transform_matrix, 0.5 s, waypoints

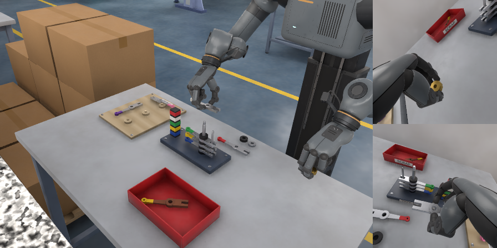R 514 -95 102, -3 33 -94, 99 -9 -6, 10, tips 17 27 108, 25 63 109, 6 44 64, -13 41 57. L 475 278 76, 1 0 -100, -100 4 -1, 21, tips 17 -26 123, 25 -64 124, 6 -63 124, -14 -42 56. Base. Camera 1130 562 619, -53 -65 -55, -78 62 2
right matrix: 0.106 0.994 -0.027 0.514 0.941 -0.092 0.327 -0.095 0.323 -0.061 -0.945 0.102; gripper: 0.010; thumb: 0.017 0.027 0.108; index: 0.025 0.063 0.109; middle: 0.006 0.044 0.064; ring: -0.013 0.041 0.057
left matrix: -0.043 -0.999 0.008 0.475 -0.999 0.043 -0.004 0.278 0.003 -0.008 -1.000 0.076; gripper: 0.021; thumb: 0.017 -0.026 0.123; index: 0.025 -0.064 0.124; middle: 0.006 -0.063 0.124; ring: -0.014 -0.042 0.056
base: 0.000 0.000 0.000

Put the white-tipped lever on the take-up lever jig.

right matrix: 0.093 0.995 -0.035 0.584 0.942 -0.076 0.326 -0.027 0.322 -0.063 -0.945 0.143; gripper: 0.000; thumb: 0.018 0.030 0.107; index: 0.024 0.057 0.106; ring: -0.013 0.043 0.056
left matrix: -0.043 -0.999 0.008 0.476 -0.999 0.043 -0.004 0.279 0.004 -0.008 -1.000 0.076; gripper: 0.007; thumb: 0.018 -0.042 0.119; index: 0.025 -0.057 0.123; middle: 0.005 -0.056 0.121; ring: -0.013 -0.042 0.056
base: 0.000 0.000 0.001
